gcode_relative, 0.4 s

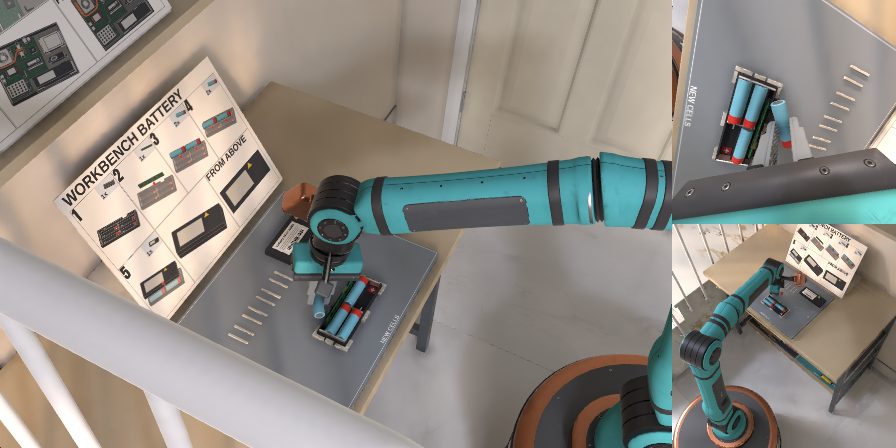R 694 171 881, 14 9 -99, 84 52 16, 17. Camera 351 826 1940, 28 -59 -76, -91 -42 0

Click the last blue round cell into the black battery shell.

G91 G1 X-49.9 Y-45.9 Z-2.2 A2.1 B-3.8 C-25.7 S0.0
